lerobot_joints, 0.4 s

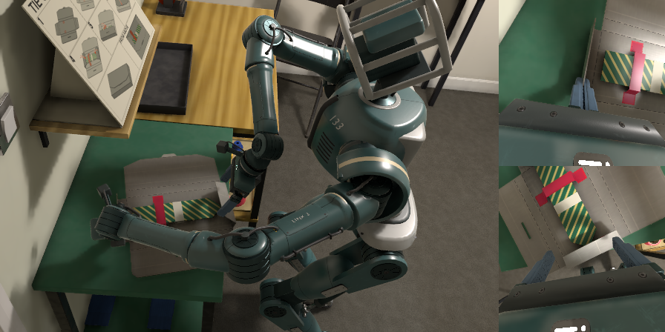R joints 115 -11 -110 104 -97 69 112, 365 118 76, 44 3 -90, 8 -100 0, 109. L joints 89 43 -104 62 -55 59 -63, 611 245 26, 18 -50 -85, -94 -33 -1, 1. Torso joints 302. Base. Camera 311 911 989, 0 -71 -71, -99 -10 10
{"right_j1.pos": 115.0, "right_j2.pos": -10.9, "right_j3.pos": -109.9, "right_j4.pos": 103.8, "right_j5.pos": -96.9, "right_j6.pos": 69.5, "right_j7.pos": 112.2, "right_grip.pos": 99, "left_j1.pos": 89.0, "left_j2.pos": 42.8, "left_j3.pos": -103.8, "left_j4.pos": 62.3, "left_j5.pos": -54.6, "left_j6.pos": 58.8, "left_j7.pos": -63.2, "left_grip.pos": 1, "t1.pos": 301.8, "forward.pos": 0.0, "left.pos": 0.0, "turn_left.pos": 0.0}

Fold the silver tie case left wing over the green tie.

{"right_j1.pos": 115.0, "right_j2.pos": -10.8, "right_j3.pos": -109.9, "right_j4.pos": 103.8, "right_j5.pos": -96.9, "right_j6.pos": 69.5, "right_j7.pos": 112.1, "right_grip.pos": 99, "left_j1.pos": 86.8, "left_j2.pos": 32.7, "left_j3.pos": -101.1, "left_j4.pos": 48.8, "left_j5.pos": -52.6, "left_j6.pos": 67.3, "left_j7.pos": -74.8, "left_grip.pos": 0, "t1.pos": 301.7, "forward.pos": 0.0, "left.pos": 0.0, "turn_left.pos": 0.0}
